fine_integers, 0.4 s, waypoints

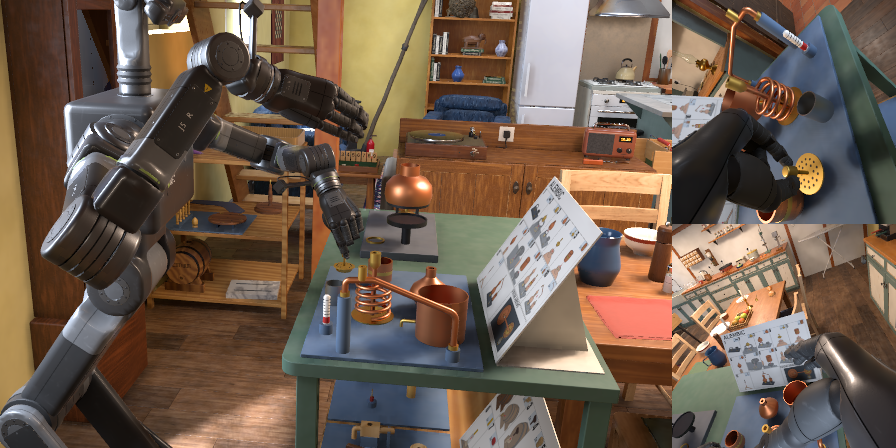R 389 -236 445, 22 83 -52, 96 -27 -1, 96, tips 15 -12 123, 21 106 124, 4 106 125, -13 107 122, -28 104 102. L 414 107 90, 30 5 -95, -30 95 -4, 2, tips 15 -33 124, 16 -57 125, 6 -44 67, -10 -41 60, -21 -40 54. Base. Camera 463 -1359 609, -5 95 -30, 100 6 3
38908,-23607,44532,-18415,-13918,-10295,9600,1495,-1204,12306,2111,10566,12424,395,10634,12532,-1255,10670,12162,-2815,10437,10222,41418,10664,9035,-4335,27990,48,212,1489,-3343,12431,1599,-5731,12543,619,-4379,6718,-959,-4059,5967,-2115,-4020,5402,0,0,0

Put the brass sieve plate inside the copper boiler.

38896,-23572,44534,-18422,-13928,-10297,9600,1492,-1200,12307,2112,10562,12425,393,10631,12533,-1256,10666,12164,-2816,10434,10224,43800,17853,15289,-6401,27641,474,0,1518,-3872,12295,1627,-5256,12418,613,-4363,6663,-968,-4097,5921,-2067,-4043,5432,5,-10,0
